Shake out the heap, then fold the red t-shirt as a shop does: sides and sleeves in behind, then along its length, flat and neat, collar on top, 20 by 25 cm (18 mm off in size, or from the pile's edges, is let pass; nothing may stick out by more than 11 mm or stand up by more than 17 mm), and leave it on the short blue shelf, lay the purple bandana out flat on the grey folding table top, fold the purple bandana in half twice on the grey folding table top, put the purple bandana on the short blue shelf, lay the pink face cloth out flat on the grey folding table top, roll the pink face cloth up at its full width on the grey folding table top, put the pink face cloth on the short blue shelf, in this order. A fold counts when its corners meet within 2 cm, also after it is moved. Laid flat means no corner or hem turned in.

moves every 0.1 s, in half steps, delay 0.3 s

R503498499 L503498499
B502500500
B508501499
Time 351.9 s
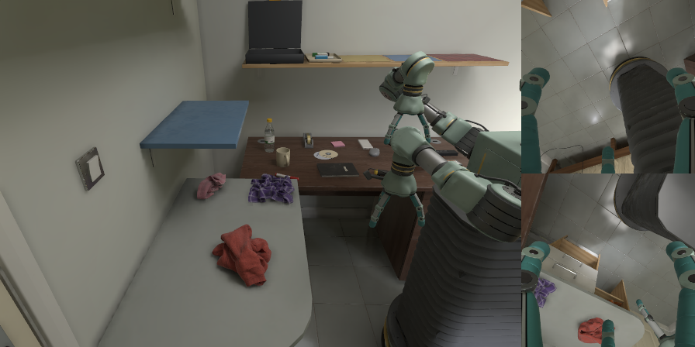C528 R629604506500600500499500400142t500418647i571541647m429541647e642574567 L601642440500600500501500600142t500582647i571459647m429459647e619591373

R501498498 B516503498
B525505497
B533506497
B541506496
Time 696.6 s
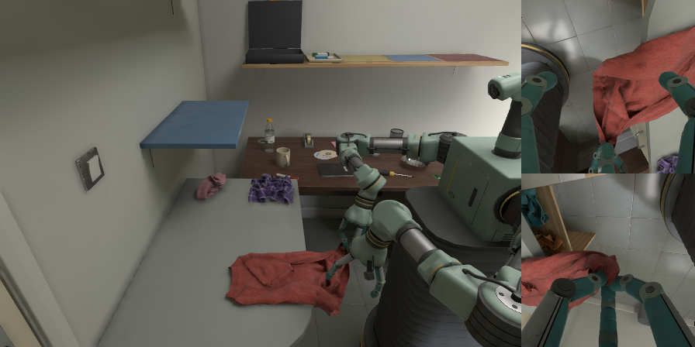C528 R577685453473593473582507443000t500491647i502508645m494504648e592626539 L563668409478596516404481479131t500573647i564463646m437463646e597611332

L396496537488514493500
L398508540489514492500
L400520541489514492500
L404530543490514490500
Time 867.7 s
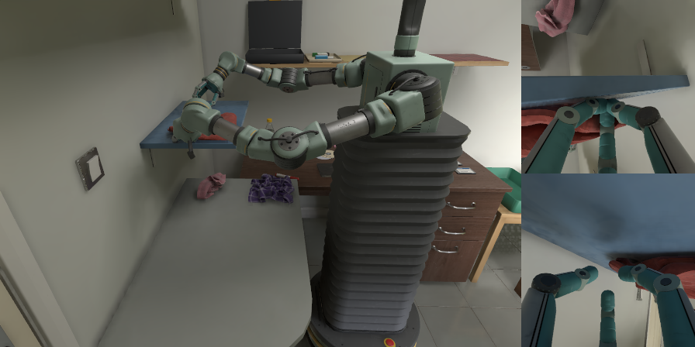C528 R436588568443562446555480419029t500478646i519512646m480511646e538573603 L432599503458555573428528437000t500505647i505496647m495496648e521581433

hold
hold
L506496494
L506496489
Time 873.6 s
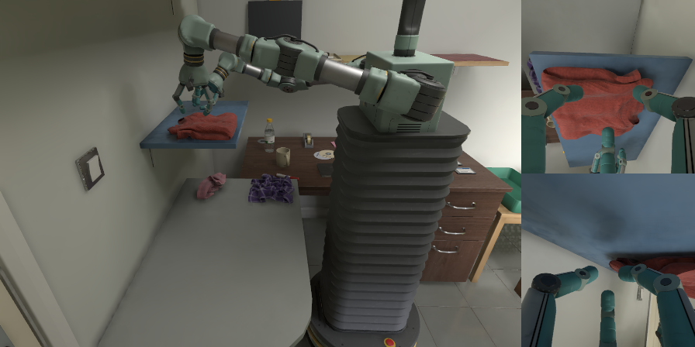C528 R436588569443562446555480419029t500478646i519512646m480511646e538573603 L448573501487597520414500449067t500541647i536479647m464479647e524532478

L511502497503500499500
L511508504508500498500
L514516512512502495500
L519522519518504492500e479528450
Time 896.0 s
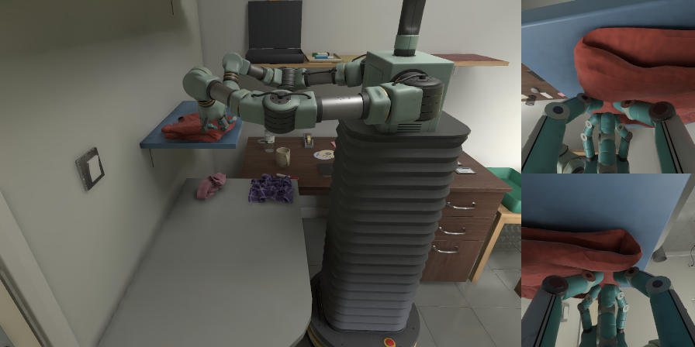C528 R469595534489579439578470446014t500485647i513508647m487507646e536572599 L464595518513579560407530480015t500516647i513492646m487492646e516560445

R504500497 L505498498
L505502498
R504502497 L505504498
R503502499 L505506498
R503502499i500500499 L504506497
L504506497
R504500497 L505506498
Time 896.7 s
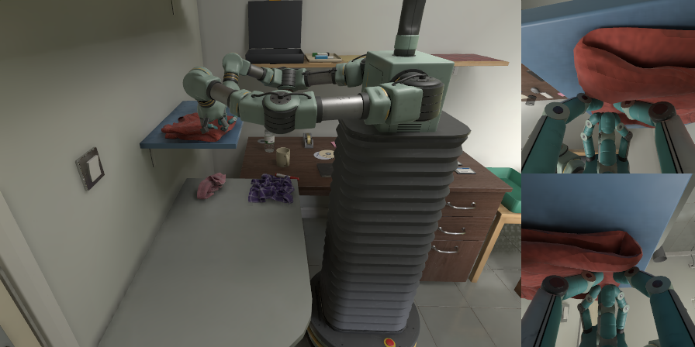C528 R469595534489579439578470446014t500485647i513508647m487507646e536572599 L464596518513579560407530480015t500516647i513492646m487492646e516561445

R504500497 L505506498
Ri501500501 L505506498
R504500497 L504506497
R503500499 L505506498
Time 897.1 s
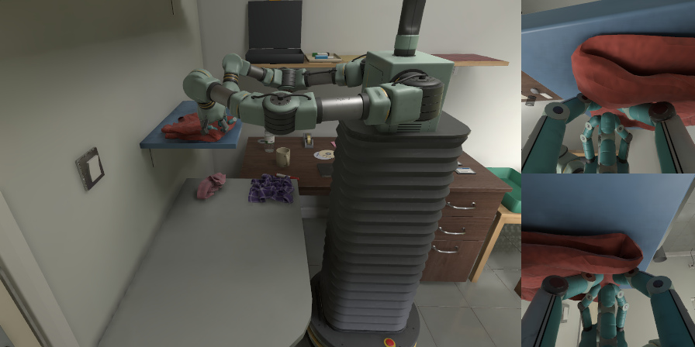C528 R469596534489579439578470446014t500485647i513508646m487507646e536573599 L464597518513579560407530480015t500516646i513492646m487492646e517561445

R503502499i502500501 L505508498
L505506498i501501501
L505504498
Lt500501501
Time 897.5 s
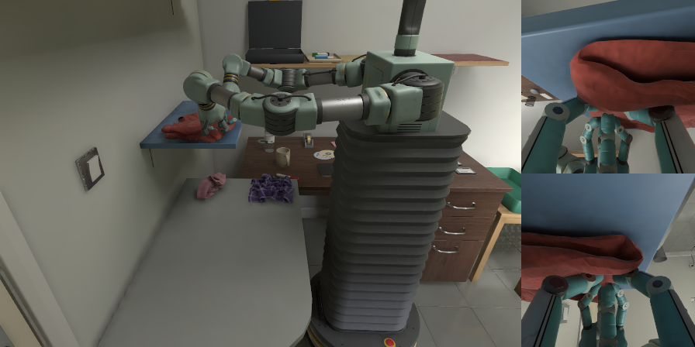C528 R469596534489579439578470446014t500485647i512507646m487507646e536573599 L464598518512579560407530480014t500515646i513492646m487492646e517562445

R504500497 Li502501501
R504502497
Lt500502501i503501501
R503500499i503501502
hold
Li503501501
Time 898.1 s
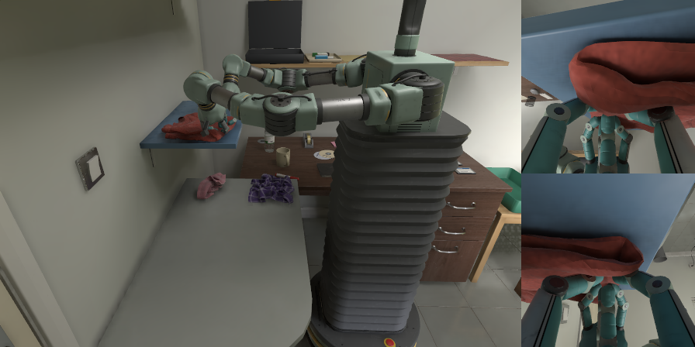C528 R469597534489579439578470446014t500485647i512507646m487507646e536573599 L464598517512579560407530480013t500514646i512492646m487492646e517562445

Rt500499500i504501501 Lt500503501i504501501
Lt500503502
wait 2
Li504501501
Ri504501502 Lt500503501
hold
L505504498i504501501
R503494499 L505498498
R503488499t500499501i505501502 L504490497t500504501i505501501
R503478499 L504480497
R504470502i504501501 L502468496
R505466507 L500462491t500501501i502500501
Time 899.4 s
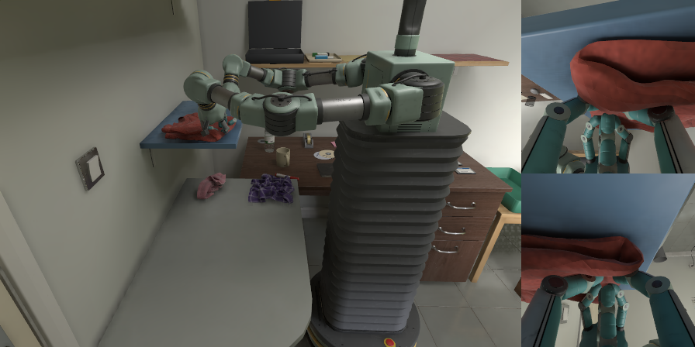C528 R469596534489579439578470446014t500485646i513508647m487507646e536573599 L464598517512579560407530480015t500515647i513493647m487492646e517562445

R507466513i500500499 L499462486t500498500i498499500
R506472522t500501500i497499499 L496470477t500497499i497499499
R507478529 L496480470i497499499
R506486535t500501499 L491488466
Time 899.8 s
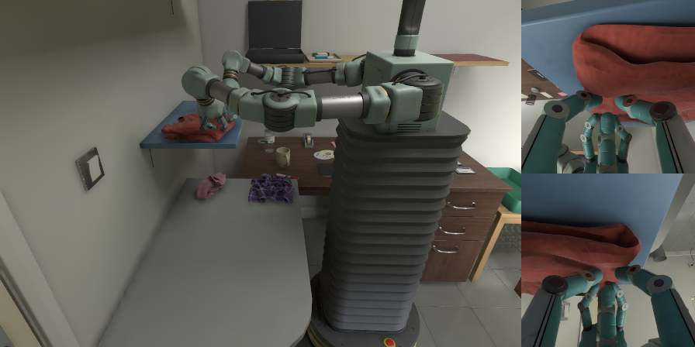C528 R469592535489579439578469446017t500484647i517509648m487507646e536571600 L463593517513579560407531479019t500518648i517493648m487492646e516559445

R506492535 L491494466i499500500
R505502532 L495502468
R505514528 L499514472
R506526519 L502526480
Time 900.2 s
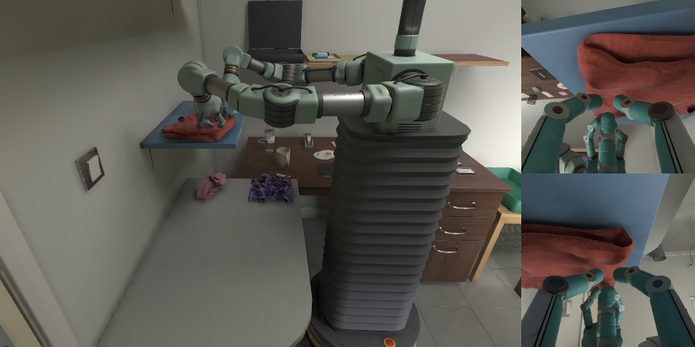C528 R469589540489579439578469446015t500485647i514508647m487507646e537568602 L461590512513579560407530480016t500516647i514492647m487492646e516556444

R505532512 L502532488
R504530505 L504528493
R503522499 L506522497
R504512497 L506514497
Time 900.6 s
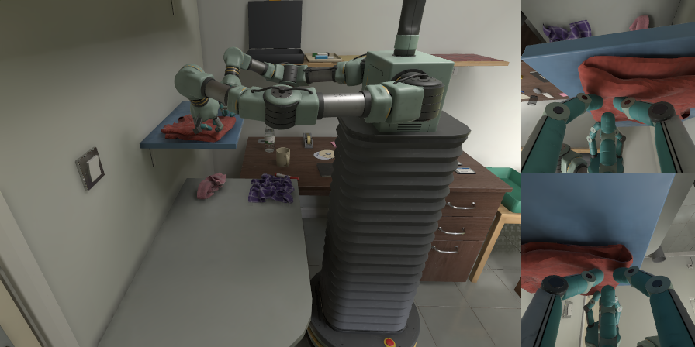C528 R470592545489579439578470446014t500485646i514507647m487507646e538569605 L460593508513579560407530480015t500516647i514492647m487492646e516557442

hold
Ri501500500 L505502498
hold
hold
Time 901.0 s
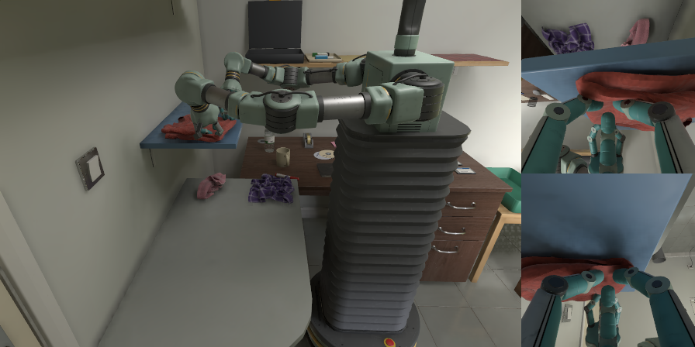C528 R470596545489579439578469446014t500485646i513508647m487507646e539572606 L460597508513579560407530480014t500515646i512492646m487492646e517559442

hold
Li502501500
R501498498t500499501i502500501
Ri503500501 Li503501501
hold
R502500496 Li503501501
Li503501501
hold
Rt500499500 Lt500501501
Ri503500500 Li504501501
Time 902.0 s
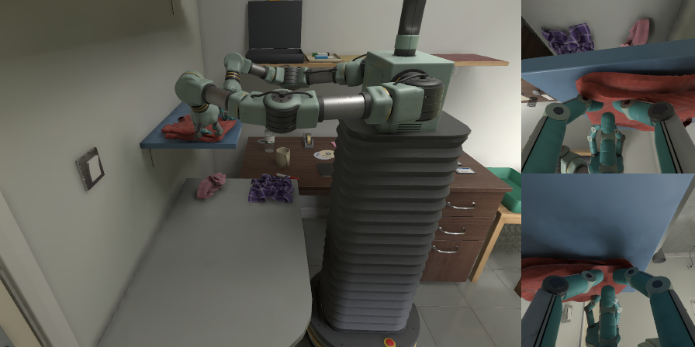C528 R470596545489579439578469446014t500485647i513508646m487507646e539572605 L460597508512579560407530480014t500515646i512492646m487492646e517559442

L505502498
R503500499 L505504498
Ri502500501 Lt500502500
R503502499
hold
Ri501500501 Li504501502
L505504498
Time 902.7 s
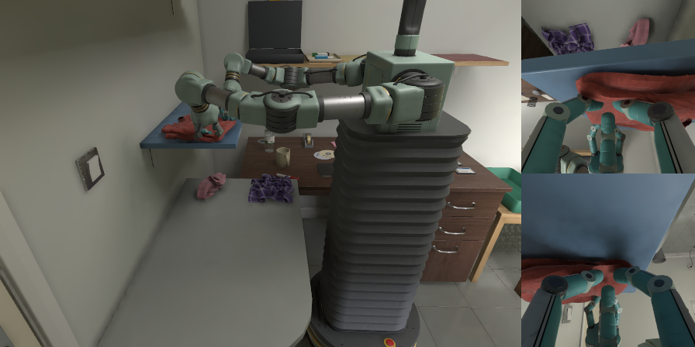C528 R470597545489579439578470446015t500485646i514508646m487507646e539572605 L460597508512579560407530480014t500515646i513492646m487492646e517559442

hold
R502500496 Lt500501501
R502502496
Li505501501
hold
L505506498
hold
Rt500498501i502500501
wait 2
R501490498t500492501i508504501m494503500 L505496498t500508501i511497501m495497500
R501480498t500481501i517509501m487508501 L505486498t500518500i520492500m487493500
R502464496t500479500i519510500m488507500 L505470498t500529499i530486499m481489500
R504452497t500483499i516509499 L505456498t500538498i537481498m477487501
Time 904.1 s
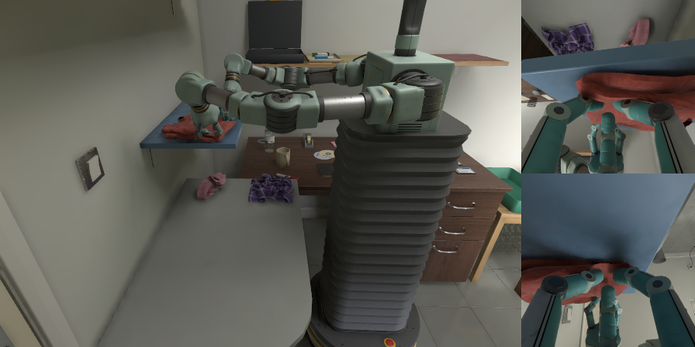C528 R470597545489579439578470446014t500485646i513508647m487507646e539572605 L460597508512579560407530480014t500515647i513493646m487492646e517559442

R506446501t500491499i506504500 L505446498497498501500t500541495i540477494m476486500
R510446508t500500499i499500500m501499500 L506440501494496503500t500540493i527483497m476486500
R515452519t500512498i487493497m511494496 L508440507490492506500t500525498i515489501m476486499
R520456529t500502501i497499500m499501500 L508442511487492507500t500507503i505494503m481489499
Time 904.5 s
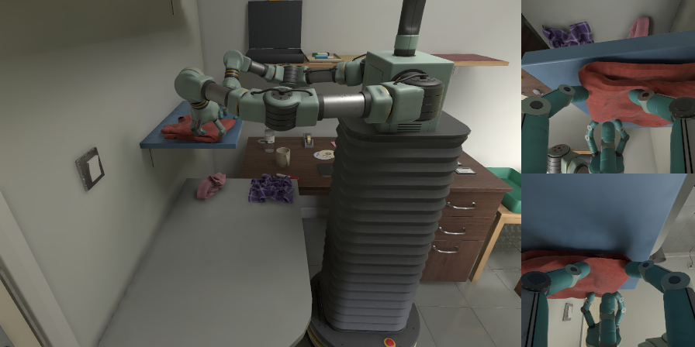C528 R469594545489579439578469446046t500467647i528516647m476514647e539569605 L460594508513579560407530480053t500536646i532484646m473484647e517557442

R522464539t500503501i498499500 L507446513487490507500t500496505i500498503
R526468544t500501500i497498500m499500500 L506448515487492507500
R528474545t500511497i486492495m512493495 L506450515487490507500t500497502
R530478546t500502500i498499500m501499500 L506448515486490508500
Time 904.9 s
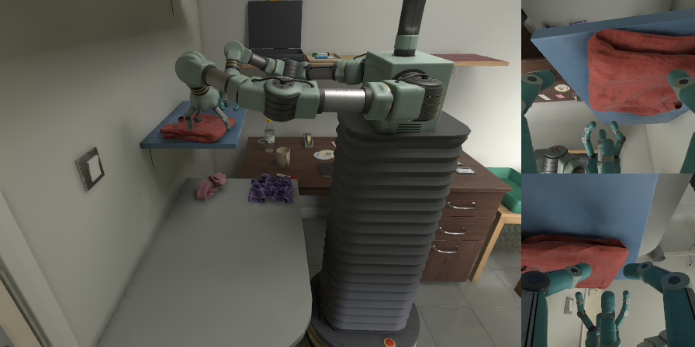C528 R470586547489579439578470446040t500468645i525515645m480512645e539565607 L460585508509581558407528476132t500581642i566464644m443467647e517551442

R532482545i505503502m494503502 L506450515486490508500
R532482545t500496502 L507452513486492508500
R535484544 L506454510487492507500
R538486543 L504456509487490507500
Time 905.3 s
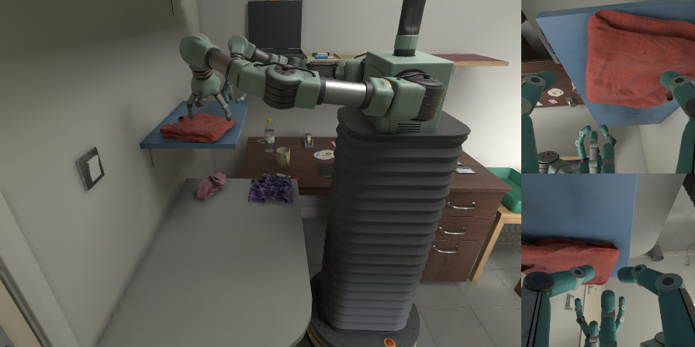C528 R474581555489579439578470446030t500473645i519511644m482510643e543562613 L460577511503586551408522469134t500575646i565463646m436463646e517543445

R539490542 L506458510487490507500
R539492542 L504460509487490507500
R534494534 L505466507490494506500
R528496524 L504474505493494505500
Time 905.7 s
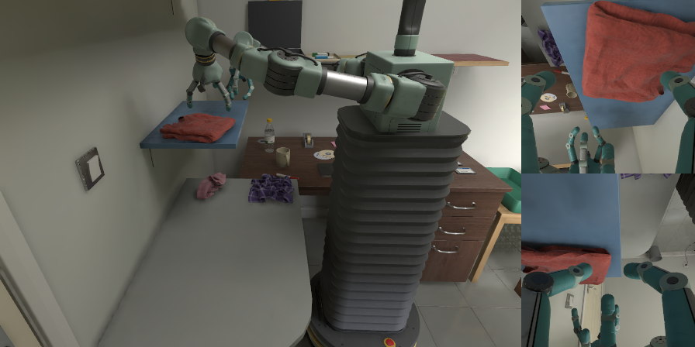C528 R479578563489579439578470446044t500470647i526515647m474514646e548561619 L460569513497590544408515463133t500575647i565463646m436463646e518536449

R518498512 L506484501
R510498503 L505492498
hold
hold
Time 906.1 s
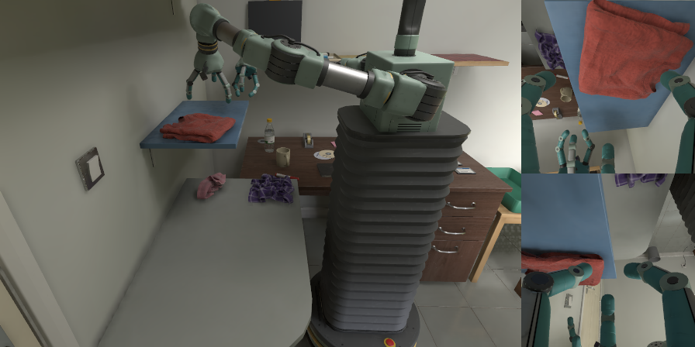C528 R485577570488578439578470446044t500470647i526515647m474515646e554561625 L460563515491592538410509457133t500575647i565463646m436463646e520531454

hold
hold
R511498501 L511498497
R520500504 L517498493
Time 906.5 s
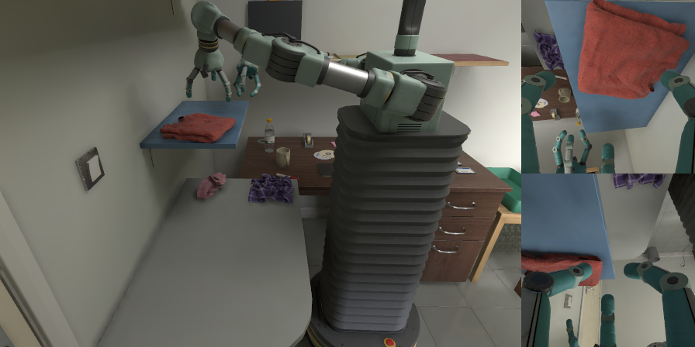C528 R487577571489579439578469446044t500470647i526515647m474515646e555561625 L460562516490593536411508456133t500575647i565463646m436463646e520530454

R532504508 L524496490
R542504511 L530496487
R547506514 L534496487
R550506516 L536496488498500499500
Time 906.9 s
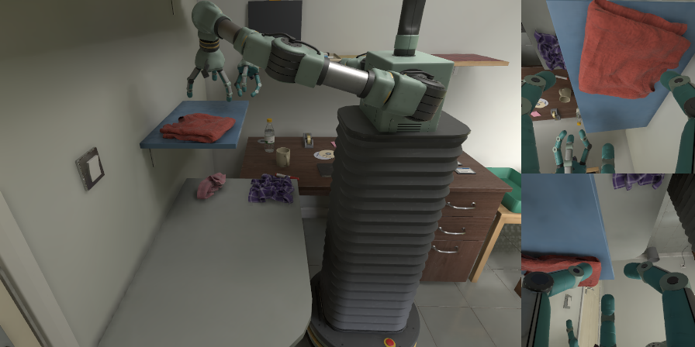C528 R488578572489579439578469446044t500470647i526515647m474515646e555562626 L461562516490593536411508456133t500575647i565463646m436463646e520530453

R549508518 L536496488
R548506517 L534496489
R541506513 L529496489
R532504508 L524496490
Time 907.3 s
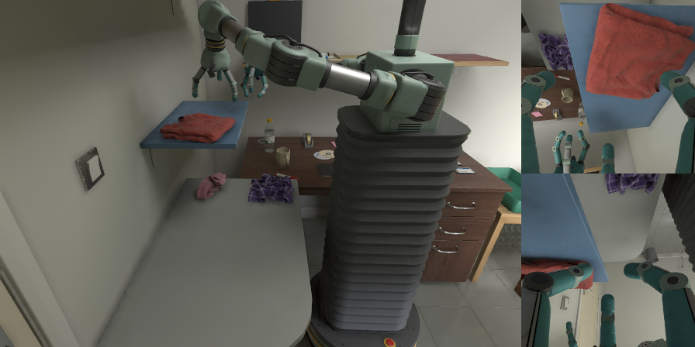C528 R494579574489579439578470446044t500470647i526515647m474515646e561564631 L465561514490593536411507456133t500575647i565463646m436463646e520531447

R520502504
hold
L505498496
hold
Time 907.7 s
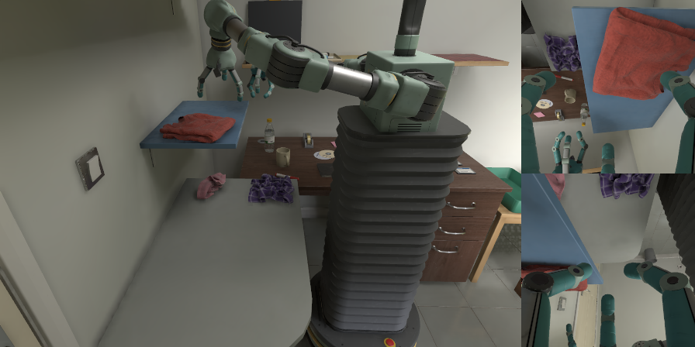C528 R501581577488579439578470446044t500470647i526515647m474515646e568565635 L469561513490593536411507456133t500575647i565463646m436463646e520531442

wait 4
L502498496
hold
L502498496
hold
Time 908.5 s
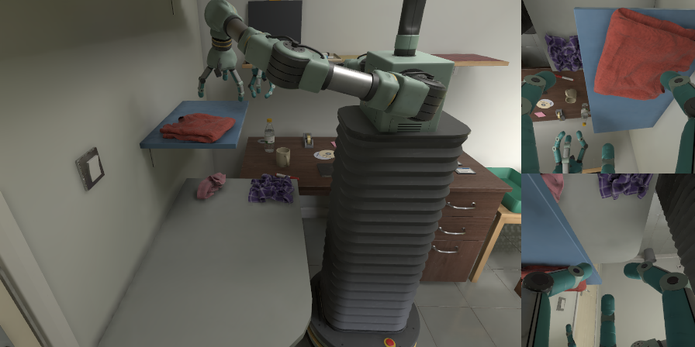C528 R502581578489579439578469446044t500470647i526515647m474515646e569565635 L470561512490593536411508456133t500575647i565463646m436463646e520531441

hold
L498500487
L491502475
L482506458501500503500
L474510447
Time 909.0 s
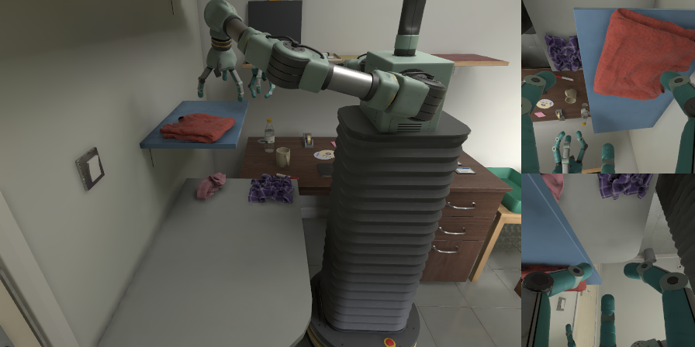C528 R502581578489579439578469446044t500470647i526515647m474515646e569565635 L470561512490593536411508456133t500575647i565463646m436463646e520531441

L469512440
L468514437
L466512436
L468512437
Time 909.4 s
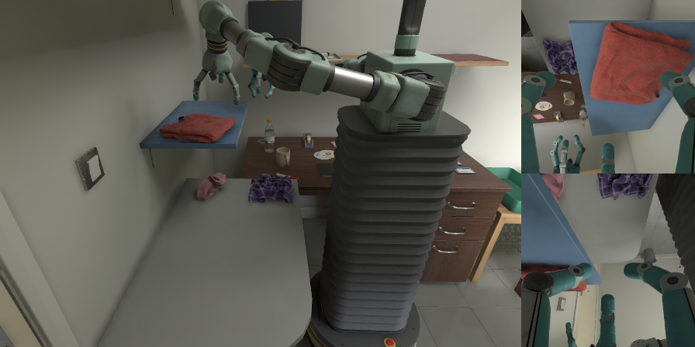C528 R502581578489579439578469446044t500470647i526515647m474515646e569565635 L466562506489593536410507456133t500575647i565463646m436463646e520532438

L468512437
L469512440
L474510447
L480508457
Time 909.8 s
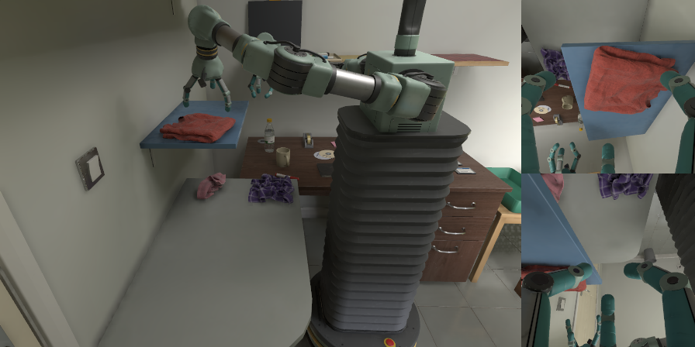C528 R502581578489579439578470446044t500470647i526515647m474515646e569565635 L460565496489593536410507456133t500575647i565463646m436463646e520533435

L489504474
hold
hold
hold
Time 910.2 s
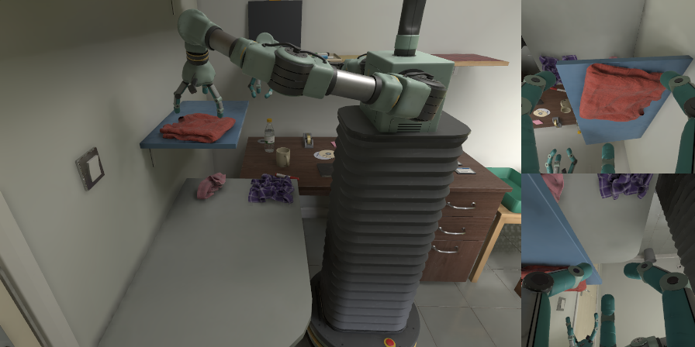C528 R502581577489579439578469446044t500470647i526515647m474515646e569565635 L455567488489593536410507456133t500575647i565463646m436463646e520534433

hold
hold
L500500500500498504500t500492500i492505500m508505500
L495504502501496510500t500488500i489507500m511506500
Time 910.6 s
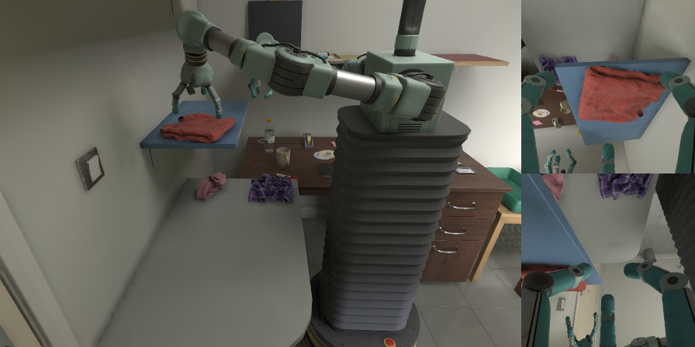C528 R502581578489579439578469446044t500470647i526515647m474515646e569565635 L454567487489593536410507456133t500575647i565463646m436463646e520534433

L485510506503494515500i489506500m511506500
L480514507503492520500t500493500i489506500m511506500
L476516510504490523500t500496500i489506500m511506500e492538493
L474514513503490524500t500495500i489506500m511506500
L474516513504488525500t500493500i489506500m511506500
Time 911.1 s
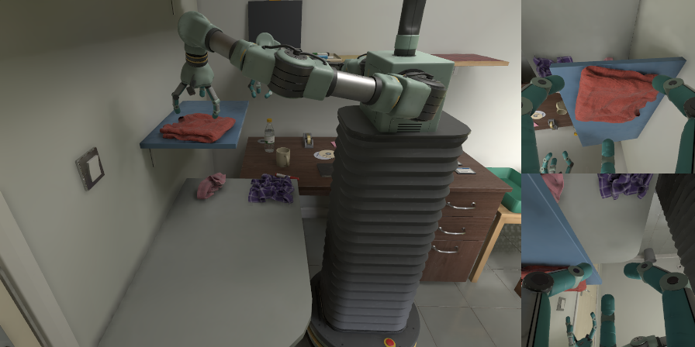C528 R502581578489579439578469446044t500470647i526515647m474515646e569565635 L453568488485592536411503455111t500564647i555469646m445469646e520535432

L475516512504488525500t500491500i489506500m511506500
L475516512505488523500t500491500i490506500m510506500
L475518509504490523500t500491500i490506500m510506500
L474516511503490524500t500489500i492505500m504503500
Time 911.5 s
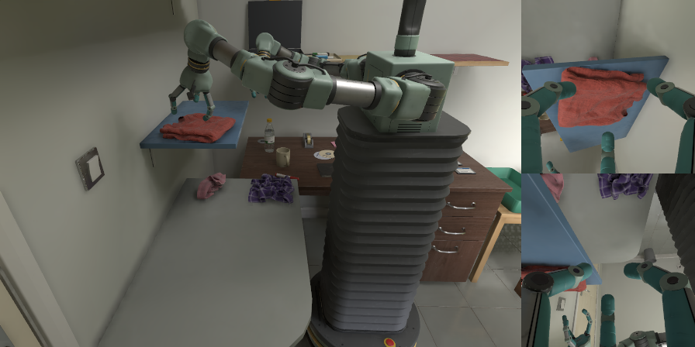C528 R502581578489579439578469446044t500470647i526515647m474515646e569565635 L448571490471588536414492449087t500558647i542475646m458476646e520541429

L475518509503490524500t500488500i496502500m504503500
L474518511504488525500t500488500i497502500m503502500
L475520509504488525500t500498499i497502499m504502499
L475520509503488524500t500491497i486508495m515508495
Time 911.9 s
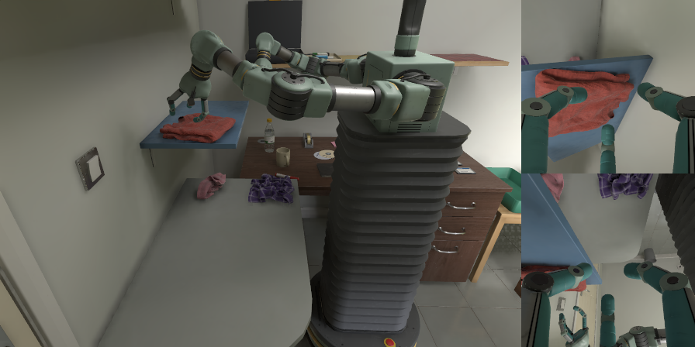C528 R502581578489579439578469446044t500470647i526515647m474515646e569565635 L443574492459584536419484444064t500548647i532482646m469482646e519547427

L476520507502490522500t500498500i499501500m501501500
L475520509502492517500t500490498i492505497m508505497
L473522508503494515500t500500502i506496503m494496503
L473520508502494513500t500500501m495497502
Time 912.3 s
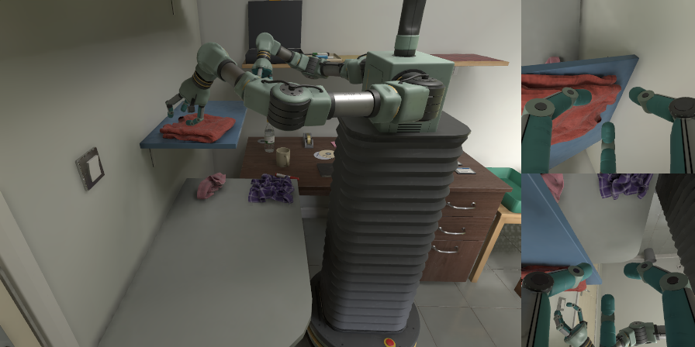C528 R502581578489579439578469446044t500470647i526515647m474515646e569565635 L438577494445576534426474439050t500537646i527485646m473484646e519553426

L474522506502494513500
L474520506502494513500
L474524506502494513500
L474522506502496513500i501500500
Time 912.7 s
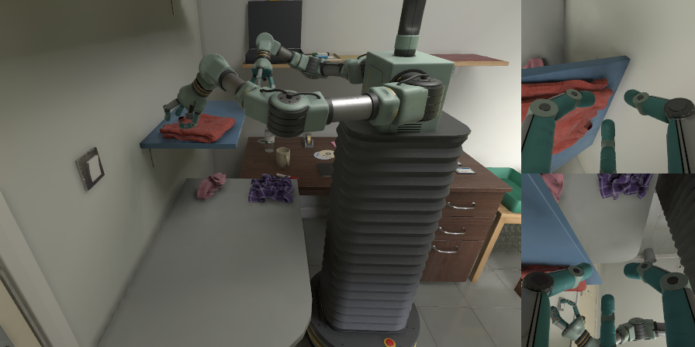C528 R502581578489579439578469446044t500470647i526515647m474515646e569565635 L432581496435569532432467435043t500531646i524486646m475486646e519557428

L472522505500496512500
L474520506500496512500
L471518507501494510500
L471518507502496508500
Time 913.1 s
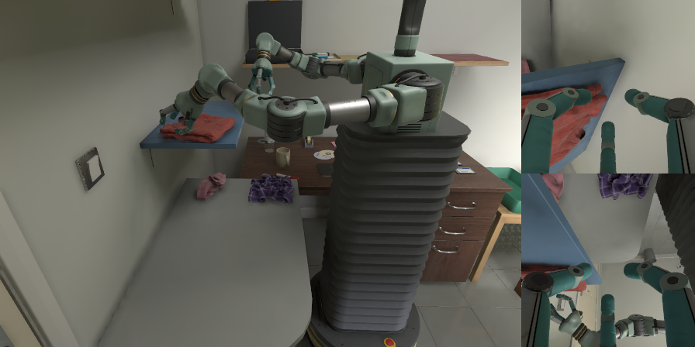C528 R502581578489579439578469446044t500470647i526515647m474515646e569565635 L426585498429564531437463432046t500531647i527484647m473484646e518562431

L470518509
L471516507
L473514508
L477512505
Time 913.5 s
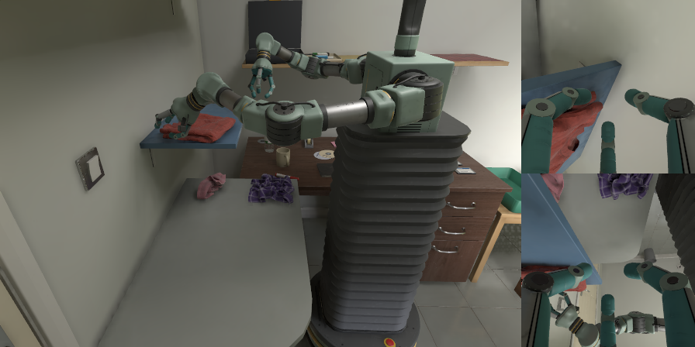C528 R502581578489579439578470446044t500470647i526515647m474515646e569565635 L422588499425560529440460431047t500531647i527484647m473484646e518565435

L483508507
hold
hold
L502496496
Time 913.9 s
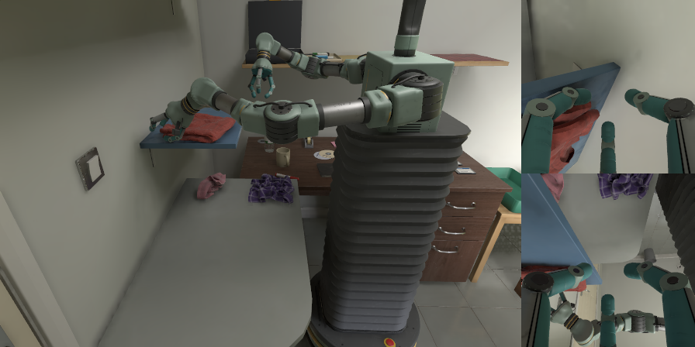C528 R502581578489579439578469446044t500470647i526515647m474515646e569565635 L415592501425559530441459430047t500531647i527484647m473484646e517566442

hold
hold
hold
hold
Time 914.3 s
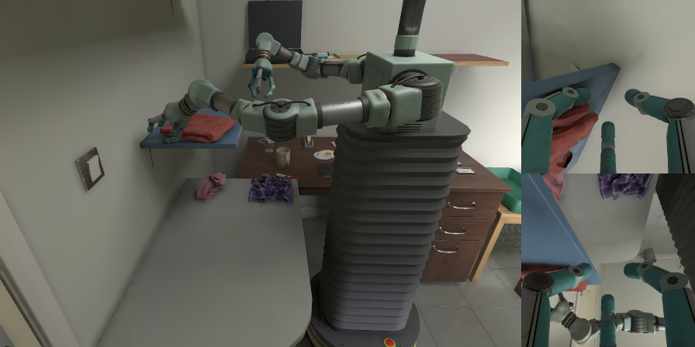C528 R502581578489579439578469446044t500470647i526515647m474515646e569565635 L414593502425559529441459430047t500531647i527484647m473484646e517566444

hold
L504498497
L501498498
L497498501
L495500504
L494500506500498500500
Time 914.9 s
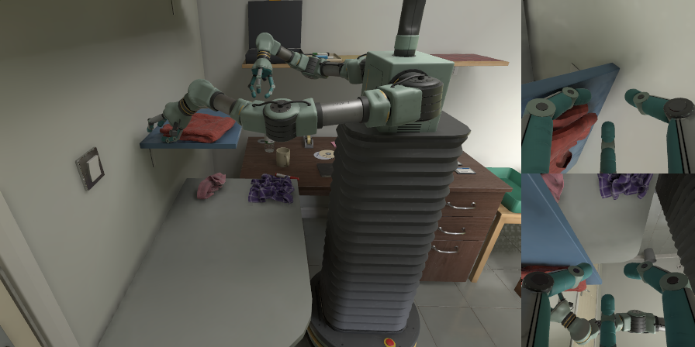C528 R502581578489579439578469446044t500470647i526515647m474515646e569565635 L414593502424559529441459430047t500531647i527484647m473484646e517566445

L497500505
L499500506
L500500509
L500498509500500500500
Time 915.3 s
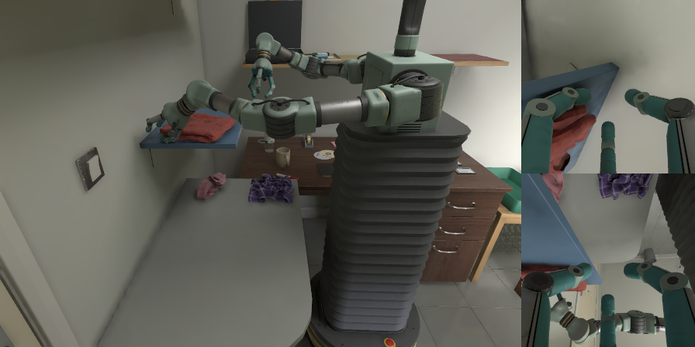C528 R502581578489579439578469446044t500470647i526515647m474515646e569565635 L412593503424559529441459430047t500531647i527484647m473484646e517566447

L501498510
L505498512i501498500
L505498512
L508498511i502498500
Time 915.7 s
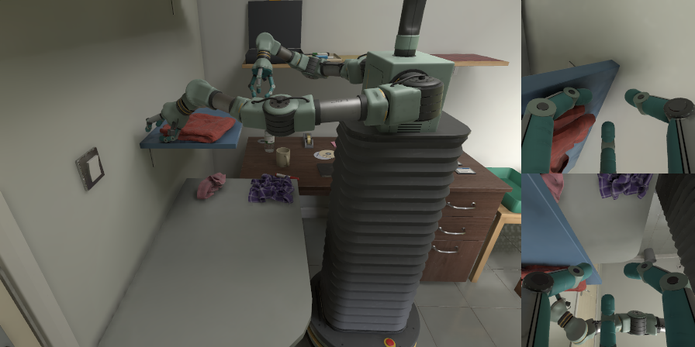C528 R502581578489579439578470446044t500470647i526515647m474515646e569565635 L411593504424559529442459430046t500531647i527485647m473484646e517565451

L508498511i502497500
L508498511
L508498511i502497501
L509498509i503497501
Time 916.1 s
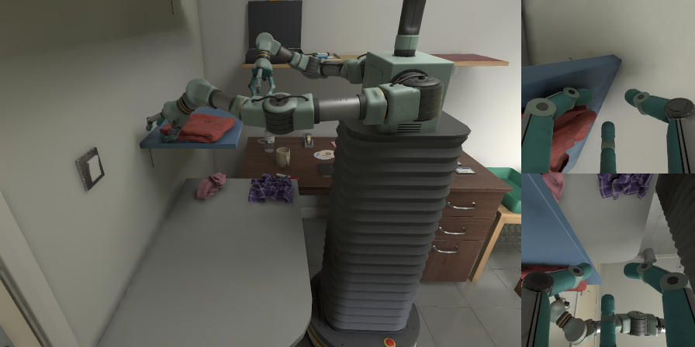C528 R502581578489579439578469446044t500470647i526515647m474515646e569565635 L411593507425559529441459430046t500531647i526485646m473484646e517565453

L509498509
L510498508
L509498505
L508498502i503497501
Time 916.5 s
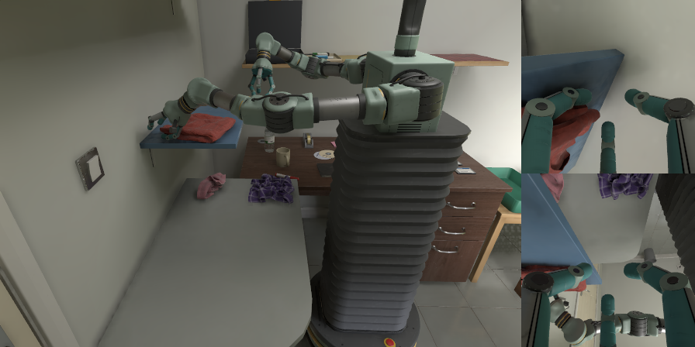C528 R502581578489579439578470446044t500470647i526515647m474515646e569565635 L412593509425559529441459430046t500531647i527485646m473484646e517564455

hold
hold
L507498492
L507498488i502496501
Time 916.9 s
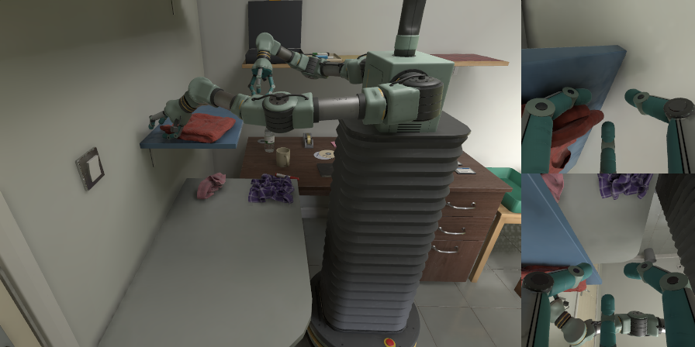C528 R502581578489579439578469446044t500470647i526515647m474515646e569565635 L412593510425559529441459430047t500531647i527485646m473484646e517564455

L508498477
L509496471
L508496464
L511494463i504500500
L511494463
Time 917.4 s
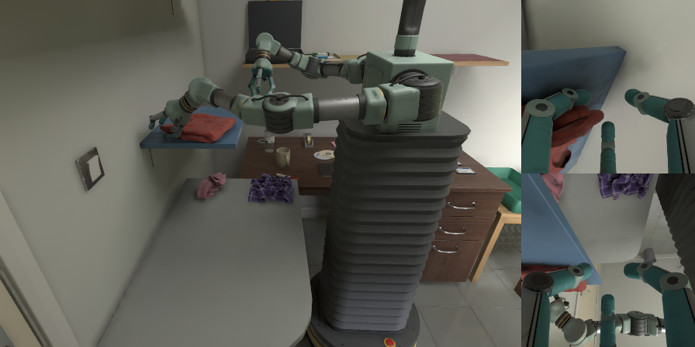C528 R502581578489579439578469446044t500470647i526515647m474515646e569565635 L412593510425559529441459430047t500531647i527482647m473484646e517565454

L512492466i503501500
L513490468i502501500
L513490468i501501500
L514490474i498501500
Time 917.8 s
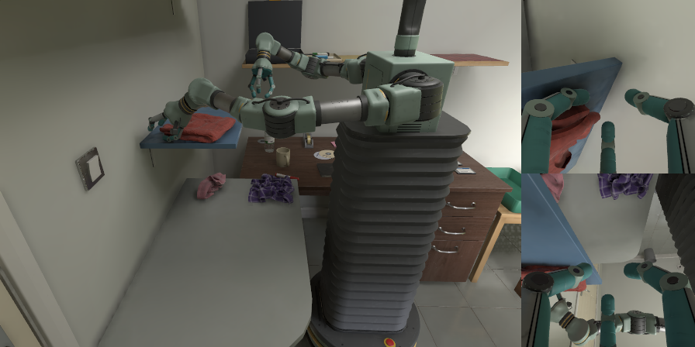C528 R502581577489579439578470446044t500470647i526515647m474515646e569565635 L413593504425559529442459430048t500531647i528482647m473484646e517566447

L511492479
L509494487
hold
hold
